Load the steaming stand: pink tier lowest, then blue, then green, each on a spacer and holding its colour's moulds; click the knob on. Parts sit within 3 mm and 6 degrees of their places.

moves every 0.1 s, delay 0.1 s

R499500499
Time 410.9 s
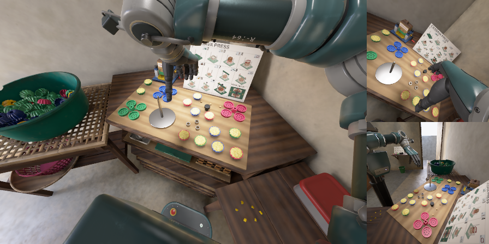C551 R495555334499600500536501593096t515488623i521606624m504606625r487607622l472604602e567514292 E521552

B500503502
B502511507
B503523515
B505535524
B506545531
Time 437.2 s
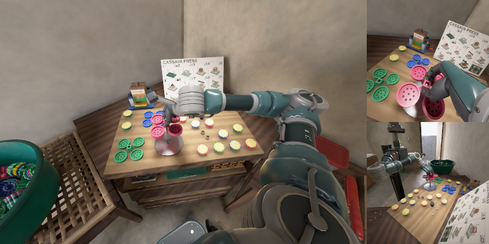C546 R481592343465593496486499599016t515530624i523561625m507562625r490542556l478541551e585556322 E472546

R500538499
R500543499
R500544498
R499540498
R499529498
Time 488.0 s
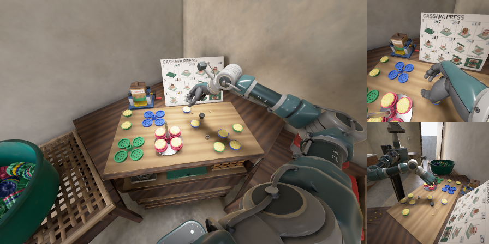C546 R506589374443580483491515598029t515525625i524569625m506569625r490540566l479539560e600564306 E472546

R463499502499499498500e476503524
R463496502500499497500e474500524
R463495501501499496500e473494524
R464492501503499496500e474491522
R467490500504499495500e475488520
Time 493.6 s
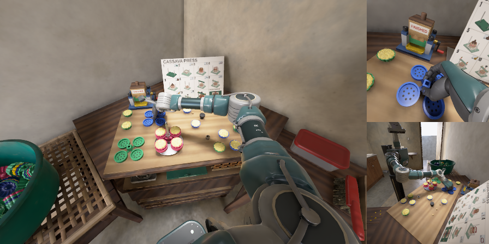C546 R456625388463593497491500600016t515532624i524563625m506563625r490540562l479540556e553567334 E472546

R514456479500499500500i498491497m500491496r500500497l501501498
R519450475l500500498
R520450472500498500500r500501497l500500498
R520452471
R520453469500498499500l500501498
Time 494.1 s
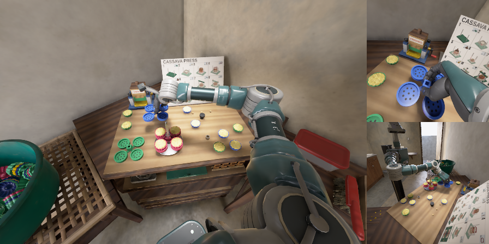C546 R464603377463593497490500599016t515531624i523562625m507562625r491541558l479540553e564558333 E472546

R520454467
R520456464499498500500r499501499
R521461460e524485487
R521468456500498500500r499501499l500501499e524487486
R521480453e524492485
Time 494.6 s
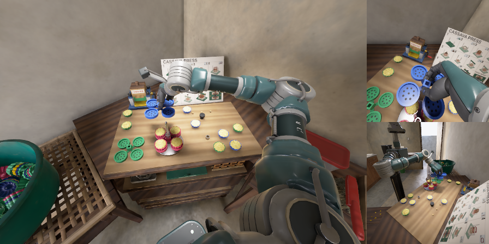C546 R474583360464593496488500599016t515531624i523562625m507562625r490542557l479541552e576550327 E472546

R519492453e523495485
R515504463499499499500
R509509475
R504511488
R501509495
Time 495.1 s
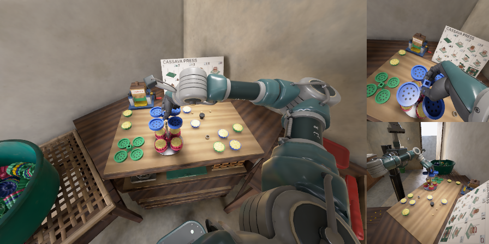C545 R482582343464593495486500599016t515531624i523562625m507562625r490542556l478542551e585548322 E472546

hold
R499501498
hold
hold
hold
R498500499502500500500
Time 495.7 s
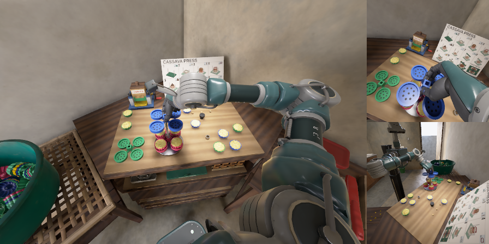C546 R482584343464593495486500599016t515531624i523562625m507562625r490542556l478542551e586549321 E472546

R496502498503499500500
R496505498
R498507498501500500500
R500508499
R500509498
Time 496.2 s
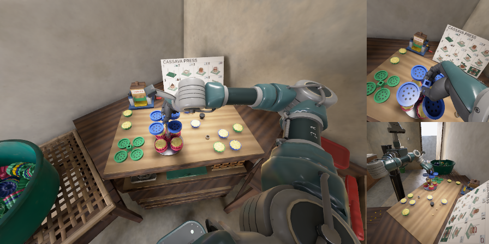C546 R481586343464593497486498599016t515531624i523562625m507562625r490542556l478542551e585550322 E472546

R500512498
R499517499
R499523499
R499529499
R499532499
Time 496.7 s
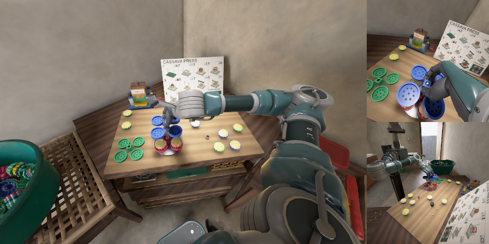C545 R481595343464593497486498599016t515531624i523562625m507562625r490542556l478542551e585553322 E472546

R499532499
R500524499
R499516498t501513496i500494498m499494497r500501500
R499508499t500504499i500498499m500498499
Rt500499500i500501500m500501500r500499500
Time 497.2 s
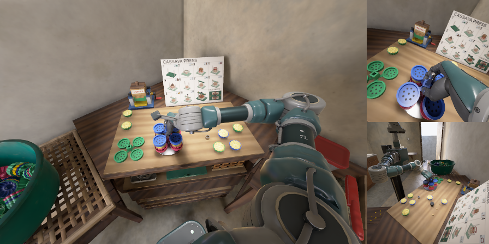C545 R481608343464593497486498599016t515531624i523562625m506562625r490542556l478542551e585558321 E472546

R500500499t500499500r500499500
Rt500498500i500502500m500502500
Rt500498500i500503500m500503500
Rt500497500i500504500m500504500
Rr500500501l500500501
Rr500499502l500498502
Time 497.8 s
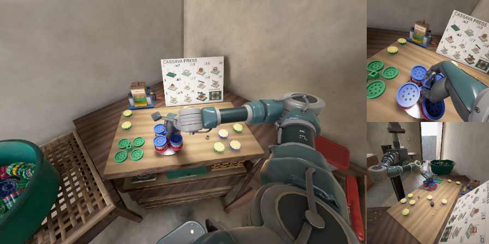C545 R481608343464593497486498599024t514527624i523567625m507566625r490541556l478542551e585559321 E472546

R499496498m500502500
R499490499r500500502l500500501
R504487499r500500502l501500502
R512489500l501498503
R526493502500500499500t501494500i500506500m500505500r500500502l501498503
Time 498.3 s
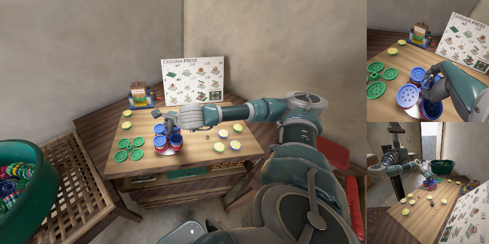C546 R482605343464593497486497599027t514526624i523568625m507568625r490541559l478541554e586557321 E472546

R540496505500499498500t501489500i500512500m500511500r500500502l501499503
R550499507500499497500t501484500i500516500m500516500r500500502l500500502
R554501507500498496500t500487500i500513500m500513500r500500502l500500502
R555502507500498495500r500500502l500500502
R555502508501498494500r500500502
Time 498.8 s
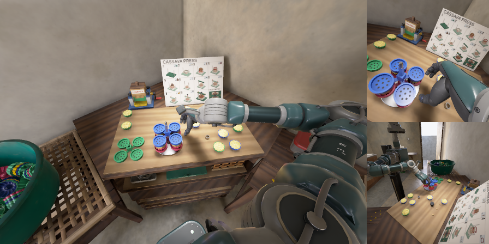C545 R504604347469595496484498599059t515510624i523584625m507584625r490541563l478539557e602554305 E472546

R554502509501498494500r500500502l500500502
R554503510500498494500r500500502e522496457
R554504509500498494500r500500502
R555506509501498494500
R553510508501498494500
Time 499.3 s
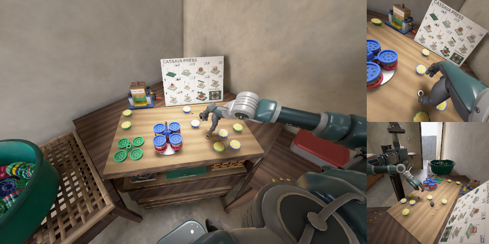C545 R532605352478598496480499598063t515508624i523586625m507586625r490541566l478539560e614551283 E472546

R550515507500498495500e508496472
R540518505500499496500
R527519504501499497500
R514517501
R504512500
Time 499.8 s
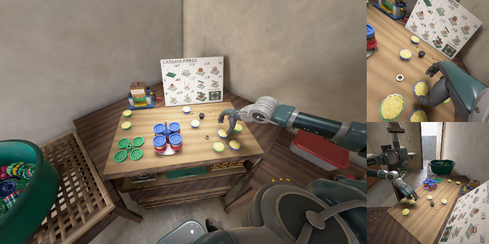C545 R552614355485599497478500597063t515508624i523586625m507586625r490541566l478539560e617549271 E472546

R500507499
hold
hold
hold
R498506500
R498513500
